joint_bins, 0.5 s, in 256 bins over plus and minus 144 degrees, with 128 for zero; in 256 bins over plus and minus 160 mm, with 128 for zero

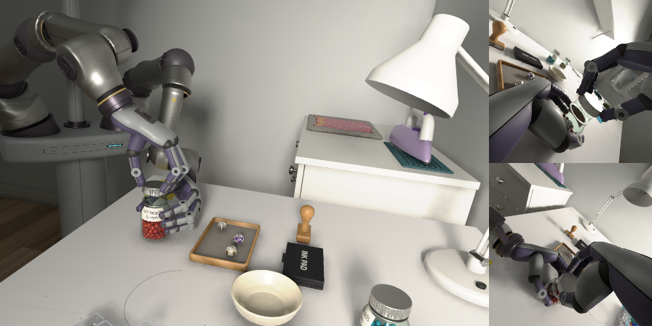R joints -15 69 33 4 54 -41, 718 -38 119, 0 0 -100, 64 77 0, 40, tips 16 25 136, 25 80 138, 5 83 137, -14 76 133. L joints -9 73 87 -25 -51 75, 724 -39 54, 31 -93 -20, -95 -32 1, 47, tips 17 -18 137, 25 -81 138, 6 -83 138, -15 -85 134. Camera 1306 -309 374, -73 61 -31, 62 78 9

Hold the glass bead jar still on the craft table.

128 128 128 128 128 128 61 128 128 128 128 128 128 128 128 128 128 128 128 128 128 128 128 128 128 78 128 129 129 129 127 129 128 128 128 129 128 127
